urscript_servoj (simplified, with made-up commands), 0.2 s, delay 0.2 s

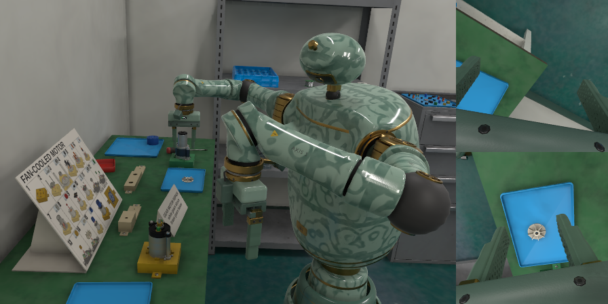R joints 111 92 -91 114 -128 120 -92, 392 -470 192, 0 0 -100, 96 -28 -1, 54. L joints 116 58 -86 108 148 -128 98, 480 287 269, 0 0 -100, 0 100 0, 110. Torso joints 234. Base. Camera 749 907 672, -34 -88 -33, -94 34 5
right: servoj([1.9357, 1.6014, -1.5845, 1.9969, -2.2288, 2.0928, -1.6037])
right: rq_move(130)
left: servoj([2.0313, 1.0049, -1.5001, 1.8811, 2.5853, -2.2420, 1.7084])
left: rq_move(0)
set_torso([0.234])
set_base([0.000, 0.000, 0.0000])

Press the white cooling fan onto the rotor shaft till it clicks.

right: servoj([1.8372, 1.7552, -1.6571, 1.8651, -2.1914, 1.8736, -1.7852])
right: rq_move(123)
set_base([0.000, 0.000, -0.0002])
